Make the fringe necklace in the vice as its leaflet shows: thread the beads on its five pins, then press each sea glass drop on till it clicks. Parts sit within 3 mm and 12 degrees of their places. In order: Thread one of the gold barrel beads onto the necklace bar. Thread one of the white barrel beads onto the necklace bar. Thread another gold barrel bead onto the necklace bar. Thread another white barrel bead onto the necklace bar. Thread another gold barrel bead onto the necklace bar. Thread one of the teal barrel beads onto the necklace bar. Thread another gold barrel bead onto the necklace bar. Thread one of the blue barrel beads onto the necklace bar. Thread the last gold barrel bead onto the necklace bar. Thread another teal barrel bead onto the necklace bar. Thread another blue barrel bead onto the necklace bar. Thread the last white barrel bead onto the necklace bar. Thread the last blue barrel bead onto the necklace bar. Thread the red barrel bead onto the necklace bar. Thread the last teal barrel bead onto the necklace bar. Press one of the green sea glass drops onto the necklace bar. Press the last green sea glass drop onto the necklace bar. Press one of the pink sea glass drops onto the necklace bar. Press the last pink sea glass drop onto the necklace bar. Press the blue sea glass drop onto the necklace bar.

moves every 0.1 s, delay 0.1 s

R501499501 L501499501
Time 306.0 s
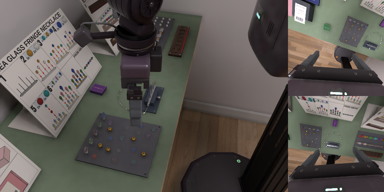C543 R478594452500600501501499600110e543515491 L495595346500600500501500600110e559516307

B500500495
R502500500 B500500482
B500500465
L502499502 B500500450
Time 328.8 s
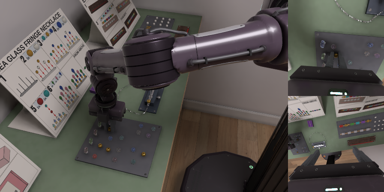C543 R500594495500600501535499594110e575514510 L470680399500600500596500473013e504568346

L511480512
L518474519e498486506
L525473526
L529474530500500500500
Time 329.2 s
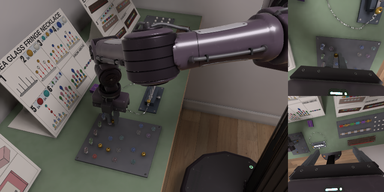C543 R500594495500600501535499594110e575515509 L475671405500600500596500474013e503563347

L530477533
L531479533
L531481533
L531483534
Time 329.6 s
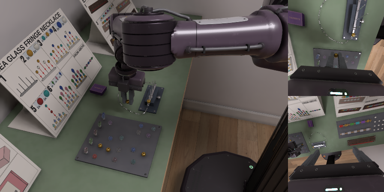C543 R501594495500600501535499594110e575515509 L489661419500600500596500474013e502561354

L531484534e498496529
L531486532e500487533
L527489528e501486530
L522493522e502494526
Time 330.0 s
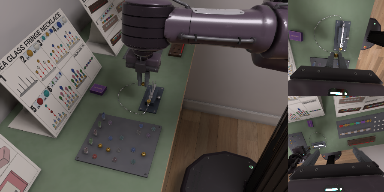C543 R501594496500600501535499594110e575515509 L502655434500600500596500474013e502556367

L515497515e501500516
L508500508e501501510
L504501503
L502501500
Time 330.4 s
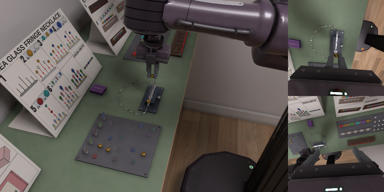C543 R501594496500600500535500594110e575515509 L507654440500600500596500474013e502556372

hold
hold
L500500499
hold
hold
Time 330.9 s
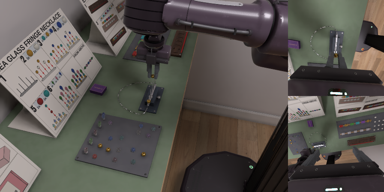C543 R501594496500600501535499594110e575515509 L507654440500600500596500474013e502556372

L501499499
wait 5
L501503498
L500507498
L500508499
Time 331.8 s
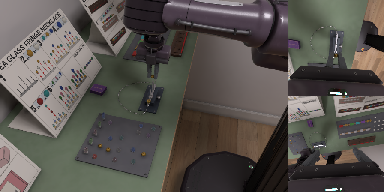C543 R501594496500600501535499594110e575515509 L507655440500600500596500474013e502557372

L501507499
L501509499
L501513499
L501520498
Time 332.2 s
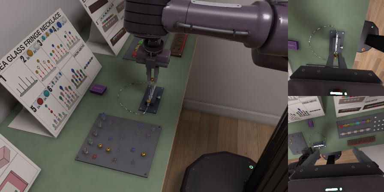C543 R501594496500600501535499594110e575515509 L507659440500600500596500474013e502560373

L501524498
L501525498
L501525498
L501518499
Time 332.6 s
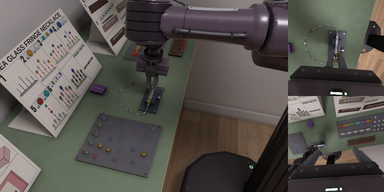C543 R501594496500600500535499594110e575515509 L507670440500600500596500474013e503566375

L501510499499500500510
L501504499500500501508
hold
L500499498500499500500
